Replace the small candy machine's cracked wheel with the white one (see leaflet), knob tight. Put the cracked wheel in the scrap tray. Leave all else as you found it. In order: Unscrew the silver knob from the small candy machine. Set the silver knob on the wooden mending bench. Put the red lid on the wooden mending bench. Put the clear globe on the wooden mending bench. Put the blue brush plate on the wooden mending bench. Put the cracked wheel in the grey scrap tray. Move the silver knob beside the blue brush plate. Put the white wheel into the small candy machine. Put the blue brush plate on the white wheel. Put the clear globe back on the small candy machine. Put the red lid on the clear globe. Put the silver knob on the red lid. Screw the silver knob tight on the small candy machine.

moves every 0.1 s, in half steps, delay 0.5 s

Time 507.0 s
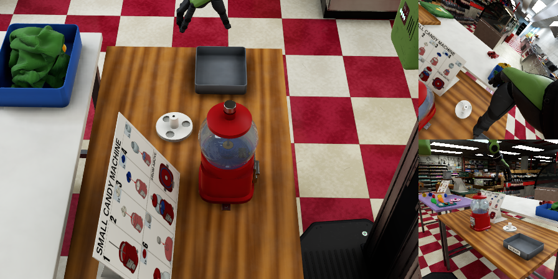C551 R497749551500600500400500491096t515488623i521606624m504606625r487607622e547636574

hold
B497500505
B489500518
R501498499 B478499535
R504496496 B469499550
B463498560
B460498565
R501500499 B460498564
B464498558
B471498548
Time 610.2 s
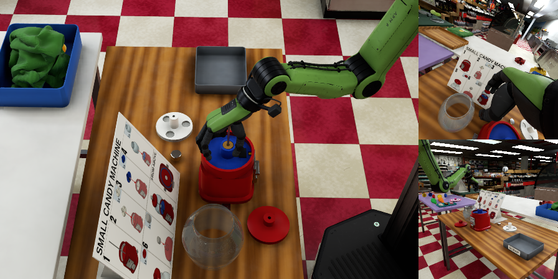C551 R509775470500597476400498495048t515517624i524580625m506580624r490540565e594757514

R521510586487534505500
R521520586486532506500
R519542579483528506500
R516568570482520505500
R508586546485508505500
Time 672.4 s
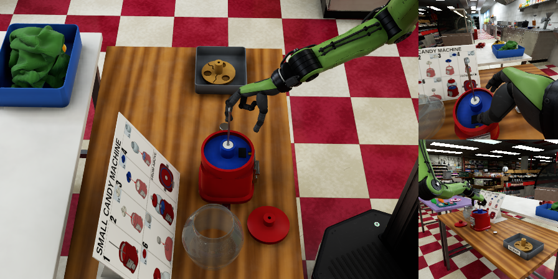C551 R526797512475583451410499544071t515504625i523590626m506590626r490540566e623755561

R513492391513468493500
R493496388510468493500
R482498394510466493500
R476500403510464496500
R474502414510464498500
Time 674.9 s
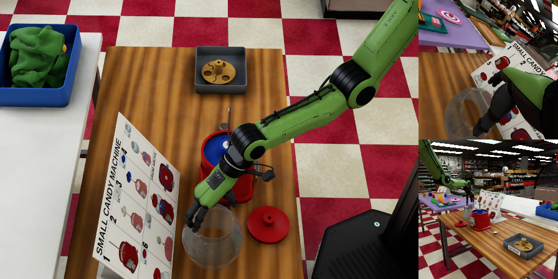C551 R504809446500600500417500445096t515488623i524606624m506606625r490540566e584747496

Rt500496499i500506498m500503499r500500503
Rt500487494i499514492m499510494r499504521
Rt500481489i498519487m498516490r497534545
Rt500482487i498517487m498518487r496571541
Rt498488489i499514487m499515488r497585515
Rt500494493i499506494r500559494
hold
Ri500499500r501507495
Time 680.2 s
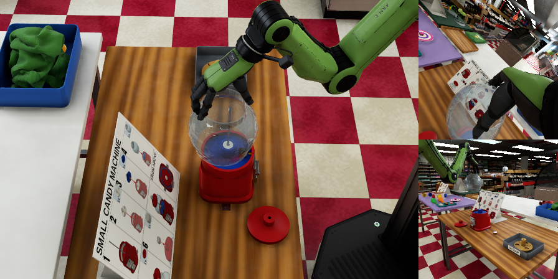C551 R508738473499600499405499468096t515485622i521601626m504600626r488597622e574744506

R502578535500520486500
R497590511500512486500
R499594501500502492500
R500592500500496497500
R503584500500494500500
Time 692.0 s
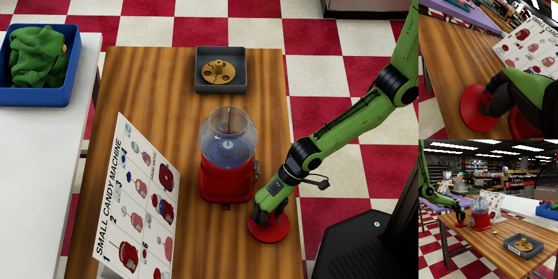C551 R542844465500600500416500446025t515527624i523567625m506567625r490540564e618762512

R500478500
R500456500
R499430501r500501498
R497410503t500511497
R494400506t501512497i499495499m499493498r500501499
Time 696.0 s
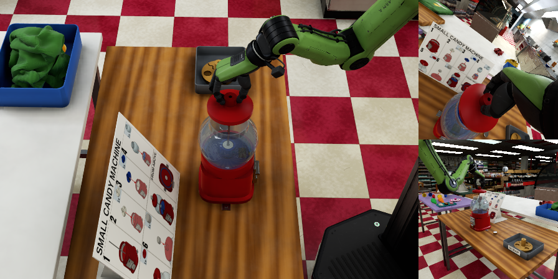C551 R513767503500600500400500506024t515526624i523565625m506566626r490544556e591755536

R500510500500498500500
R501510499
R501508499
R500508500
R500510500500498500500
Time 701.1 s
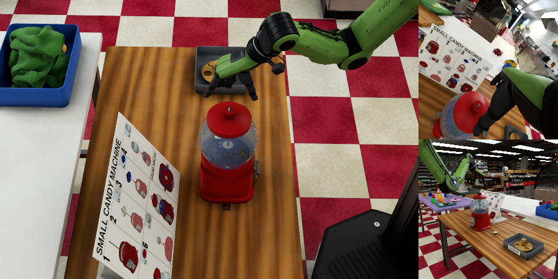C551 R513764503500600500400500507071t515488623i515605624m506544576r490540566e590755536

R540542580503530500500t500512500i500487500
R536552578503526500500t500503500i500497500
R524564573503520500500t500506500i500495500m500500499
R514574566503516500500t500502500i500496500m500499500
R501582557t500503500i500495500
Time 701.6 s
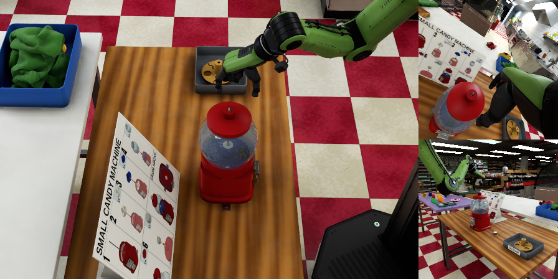C551 R519768513500600500402500521048t515504624i515589625m506544574r490540566e595755544

R488590547500502500500t500503500
R480592539t500504500
R475592532497496500500t500501500i500498500m500501500
R472594529497494500500t501507499i501491499m500501498r500500499
R471594530499492501500t500501500i500499500m500501500r500500501
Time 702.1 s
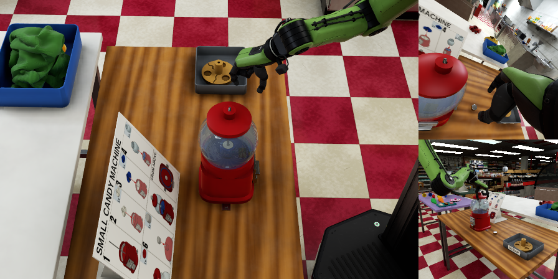C551 R526785533500600502408499540033t515513625i515578625m506543574r490540566e607751564

R471592530499492501500t500501500i500502500
R471592528499492501500m500500501r500500501
R472586526499492501500
R476576522499492501500
R482562516501494501500
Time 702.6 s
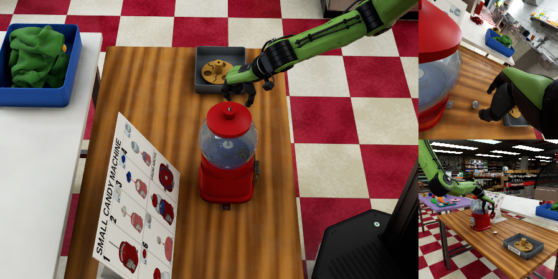C551 R520812542501600501407501538025t515518624i515572625m506544573r490540565e610751565

R488550510500494500500
R493544507500494500500
R496542504500494500500
R499538501499494501500
R499530501
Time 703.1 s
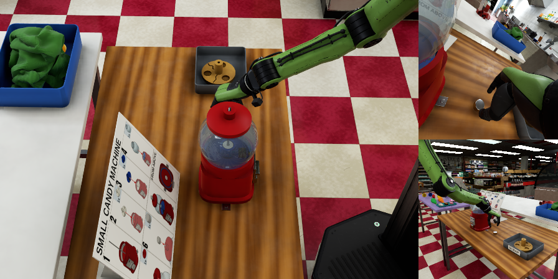C551 R514836549500600500405500531027t515518624i515576625m506544574r490540567e603754556

R499516501500498500500
hold
hold
Rt500501500
Rt500510500i500491500
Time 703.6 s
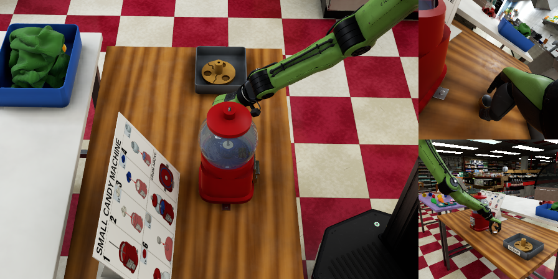C551 R512848551500600500403500526027t515518624i515576625m506544574r490540567e594754548

Rt500513500i500489500
Rt500512500i500489500
Rt500510500i500491500
Rt500502499i500497499r500500499
Rt501507497i502492497m500500497r500500497
Rt501510496i502489496
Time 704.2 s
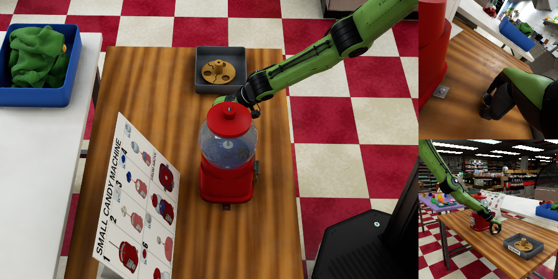C551 R512849551500600500403500525020t515522625i515572625m506544574r490540567e592753546

Rm500500497r500500497
Rt501512497i501489498m500500497r500500497
Rm500500497r500500497
Rm500500497r500500497
hold
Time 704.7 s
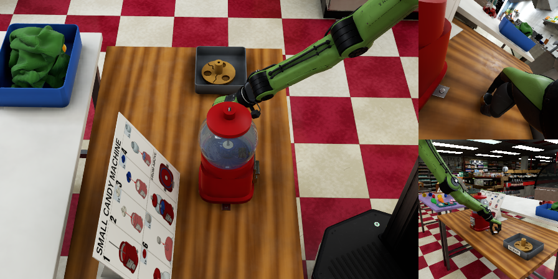C551 R512849551500600500403500525015t515526624i516568625m506544573r490540565e592753546

Rm500500497r500501497
R500486500500502500500
R500466500500504500500
R500440497500508500500m500500497r500501498
R501416490500510500500
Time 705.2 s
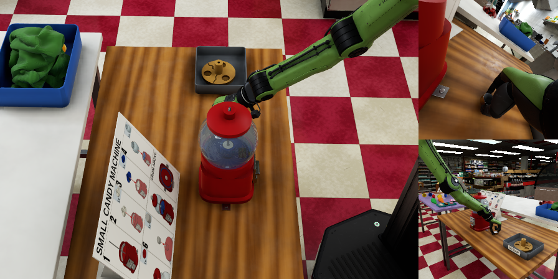C551 R512849551500600500403500525014t515527624i515568625m506544568r490540560e592753546

R502404480500510500500
R501402473500510500500m500501499r500501499
R501402467500512500500
R501402467500512500500
R501402465501510499500
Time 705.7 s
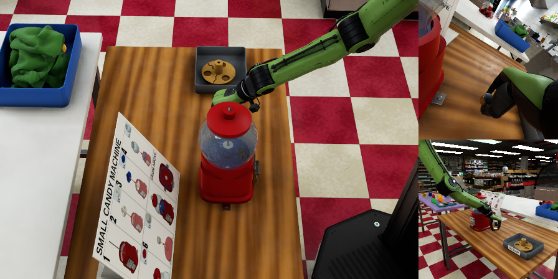C551 R512839550500600500405500530014t515527624i515568625m506544564r490542557e598754551

R499400466501508499500
R499402466503506500500
R499402463503504500500
R499404455
R499410446500496500500
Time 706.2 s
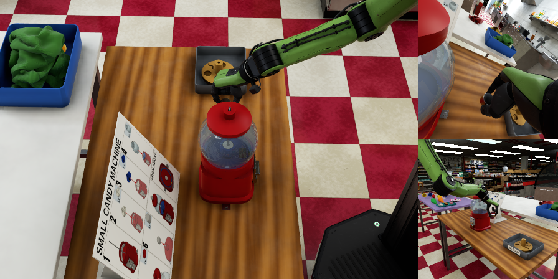C551 R513812543500600500408500540014t515527624i515568625m506545562r490543556e604752561

R500418436499488499500
R501426429499482499500
R499436422499474499500
R501446415499468499500
R502460419497468500500
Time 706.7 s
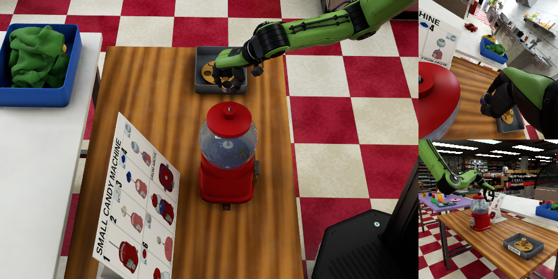C551 R513785533499600502410499543014t515527624i515568625m506545562r490543556e599751560

R501474429499470501500
R500494448500476500500
R501516470500484500500
R501520487500492500500
R501512496
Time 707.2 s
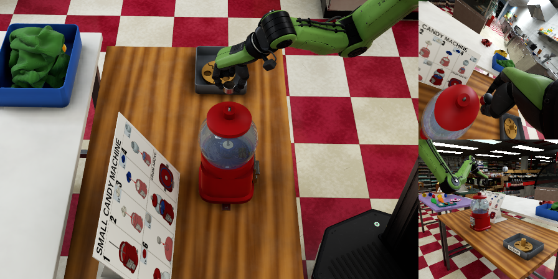C551 R513767513500600500402500522014t515527624i515568625m506545562r490543556e592753546

hold
hold
hold
hold
R501500499t502514497i502486496
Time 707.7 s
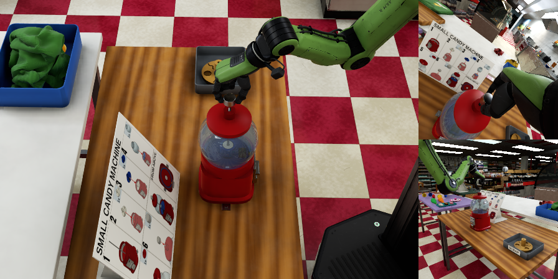C551 R513768503500600500400500506014t515527624i515568625m506545562r490543556e592755537

R501504499t502518496i502483495
R501508499500500500500t502518495i502482494
R501510499500498500500t502519495i503481494
R500510497i503481494
R499512499
R500512500
R500508500
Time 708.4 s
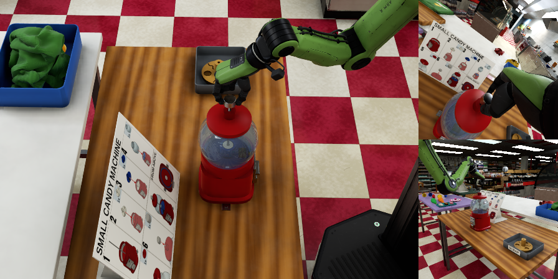C551 R513769503500600500400500506014t516527624i515567625m506545562r490543556e592756537

hold
hold
Rt500505499i501495499m500500501r500500501
Rt500496500i500504500m500500502r500499502
Rt498496500i501505500m500500503r500499503
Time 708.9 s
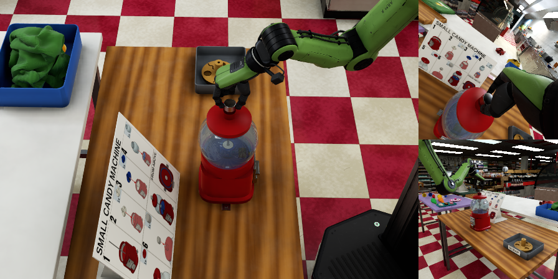C551 R513772503500600500400500505014t516527625i515567625m506545562r490543556e594756537

Rt492498500i507503500
Rt486502500i513498500m500500502r500500502
R501500499t484507500i516493500m500499502
Rt489508500i511492500r500500502
Rt498510500i503491499m500500502
Rt506511499i496489498
Rt509512499i493488497
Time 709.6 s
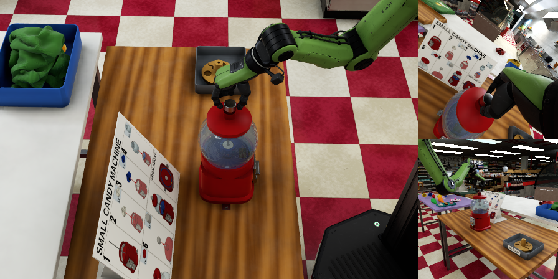C551 R513772503500600500400500505020t513523625i517571625m506545565r490542558e594756537

Rt510508500i494492498
Rt510507500m500500501
Rt511507499i494493497
Rt512508498i493493497r500500501
Rt513509498i493493497
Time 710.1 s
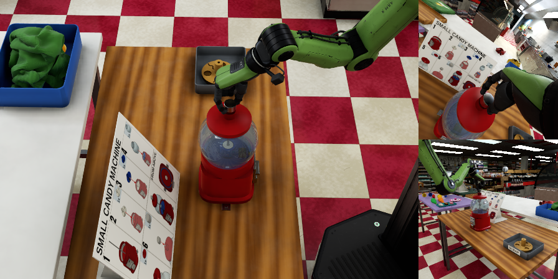C551 R513772503500600500400500505005t499532625i531560625m506544568r490542561e594756537

Rt513510497i493492496
Rt512511497i493491497
Rt512512497i494490497
Ri496489497
Rt504500500i497501500
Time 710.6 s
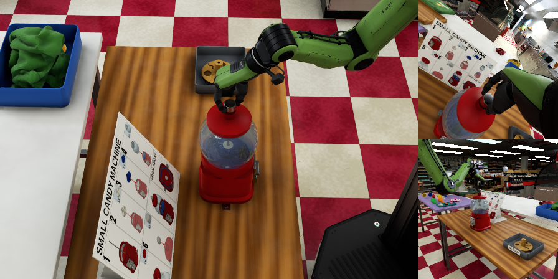C551 R513772503500600500400500505009t503529625i527562625m506544569r490542561e594756537

Rt502497499i499504499
R501498499500500500500t500496499
Rt495498500i504503500
R500500500t488501500i511499500
Rt484506500i515495500
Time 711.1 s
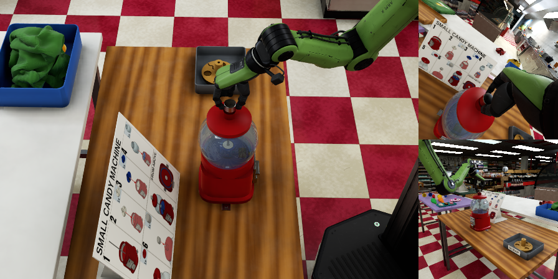C551 R513772503500600500400500505015t514526625i516567625m506544569r490542561e594756537

Rt486508500i514492500
Rt494509500i506492500
Rt503511500i498490499
Rt509512499i493488497
Rt511509500i494491498
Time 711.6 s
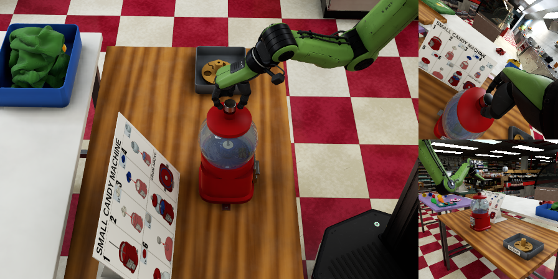C551 R513772502500600500400500505020t510522625i520571625m506544569r490542561e594756537

hold
Rt510507499i494493497
Rt511508498i493493497
Rt512508498i492493497
Rt512509497i492492496
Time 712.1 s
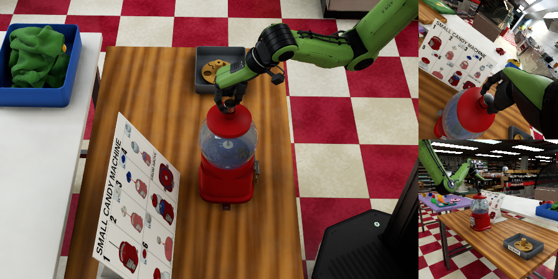C551 R513772503500600500400500505005t499532625i531560625m506544569r490542561e594756537

Rt512511497i493491497
Rt511512497i494490497
Rt510513497i496489497
Rt504501499i497500499
Rt502498499i499502499
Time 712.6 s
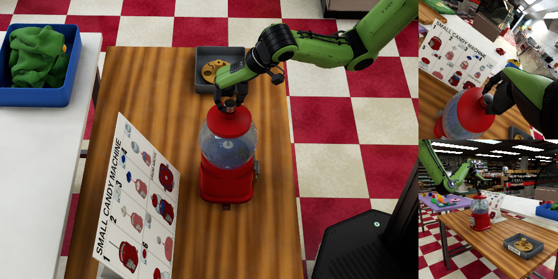C551 R513772502500600500400500504011t504528625i525564625m506544569r490542561e594756537

Rt501496500i500504500
Rt498497500i502503500
Rt491500500i508501500
Rt485504500i514496500
Rt484508500i515493500
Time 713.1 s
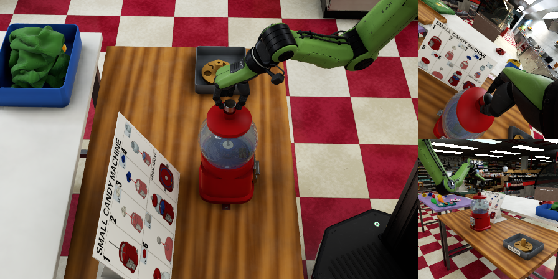C551 R513772503500600500400500504015t516525625i515567625m506544569r490542561e594756537

Rt490509500i509492500
Rt499510499i501491499
Rt507512499i495489498
Rt510512499i494489497
Rt511508500i495492498
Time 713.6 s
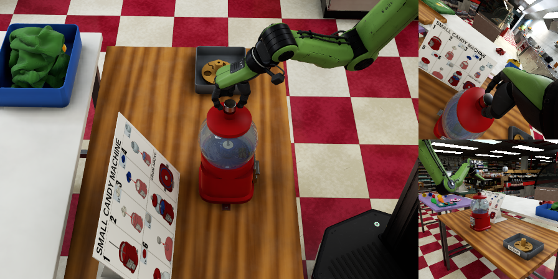C551 R513772503500600500400500505019t507523625i523570625m506544569r490542561e594756537

Ri494492497
Rt511507499i493493497
Rt512507498i493493497
Rt513508498i493492497
Rt513509497i492492497
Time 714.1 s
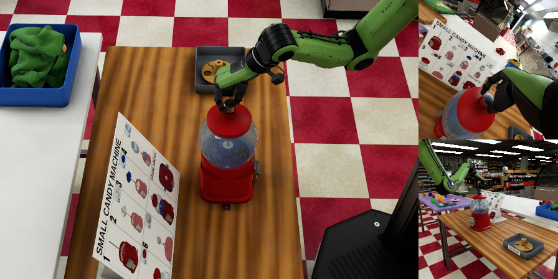C551 R513772503500600500400500505005t499532625i531561625m506544569r490542561e594756537

Rt513511497i493491497
Rt511512497i494490497
hold
Rt503500500i498501500
Rt501497499i499504499
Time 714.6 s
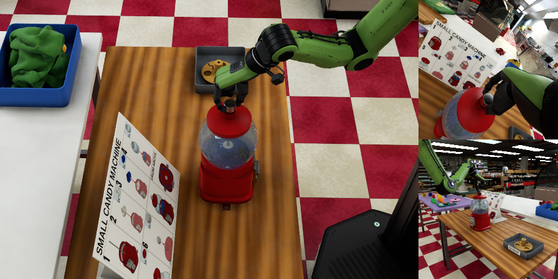C551 R513772503500600500400500504011t505528625i525564625m506544569r490542561e594756537

Rt500497499i501504499
Rt495498500i506502500
Rt487502500i512498500
Rt483506500i515494500
Rt487509500i512492500
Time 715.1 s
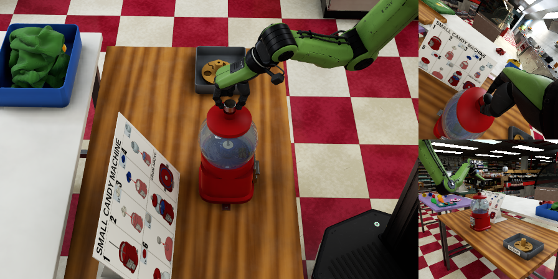C551 R513772503500600500400500504016t515525625i515567625m506544569r490542561e594756537

Rt496509500i505492500
Rt505511499i497490498
Rt509512499i493488497
Rt511508500i494491498
Rt510507500i494492498
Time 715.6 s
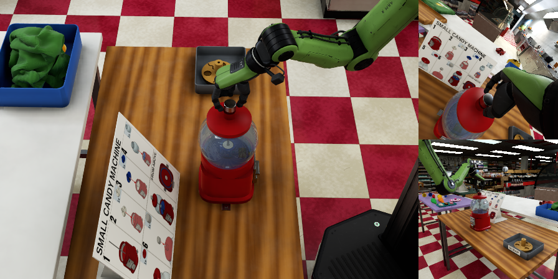C551 R513772503500600500400500505017t504524625i527568625m506544569r490542561e594756537

Rt511507499
Rt511508498i493493497
Rt512508498i493493497
Rt513509497i492492496
Rt513510497i493491496
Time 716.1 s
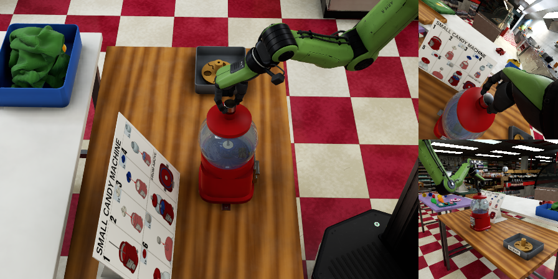C551 R513772503500600500400500505005t500532625i530561625m506544569r490542561e594756537

Rt512512497i494490497
Rt510513497i496489497
Rt503501500i496501500
Rt501498500i498503500
Rt500496500i500504500
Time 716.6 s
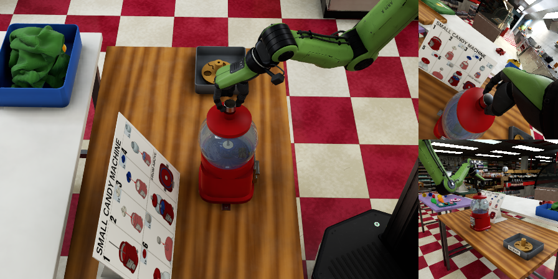C551 R513772503500600500400500504012t506527625i523565626m506544569r490542561e594756537

Rt496497499i503502499
Rt490500499i510500499
Rt484505500i514495500
Rt485508500i515493500
Rt492509500i508492500
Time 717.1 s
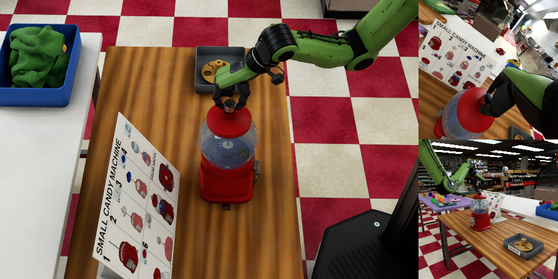C551 R513772502500600500400500504016t516525625i515568625m506544569r490542561e594756537

Rt501511500i500491499
Rt508512499i494488498
Rt509512499i493489497
Rt510508500i494492498
Rt510507499i494493497
